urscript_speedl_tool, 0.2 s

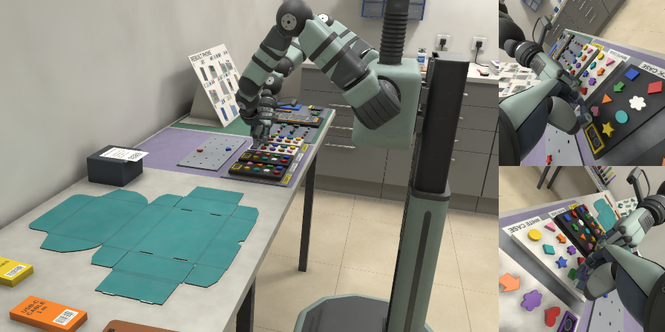R 74 527 1587, 0 100 -1, -28 -1 -96, 0, tips 14 33 90, 16 42 91, 6 37 57, -8 35 50. L 47 508 1496, 1 100 0, -27 0 -96, 0, tips 14 -33 90, 16 -42 91, 6 -37 57, -8 -35 51. Base. Camera 557, 1 36 93, 100 -4 0

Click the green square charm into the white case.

speedl(in_tool([0.000, -0.002, 0.046, 0.00, 0.00, 0.00]), a=5) # right
rq_move(253) # right
set_thumb([0.000, 0.000, 0.000]) # right
set_index([0.000, 0.000, 0.000]) # right
set_middle([0.000, 0.000, 0.000]) # right
set_ring([0.000, 0.000, 0.000]) # right
speedl(in_tool([0.000, 0.000, 0.000, 0.00, 0.00, 0.00]), a=5) # left
rq_move(255) # left
set_thumb([0.000, 0.000, 0.000]) # left
set_index([0.000, 0.000, 0.000]) # left
set_middle([0.000, 0.000, 0.000]) # left
set_ring([0.000, 0.000, 0.000]) # left
set_base([0.000, 0.000, 0.00])
